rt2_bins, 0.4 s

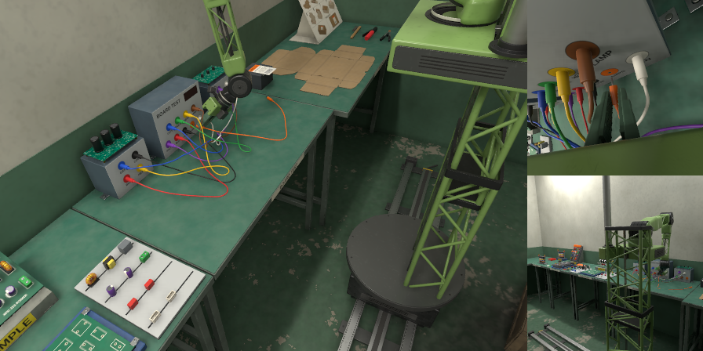R 840 210 48, 59 41 -70, -1 -86 -51, 11. Base. Camera 38 1092 790, 39 -65 -65, -88 -47 -5

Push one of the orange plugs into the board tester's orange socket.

0 138 129 128 128 128 128 255 128 128 128
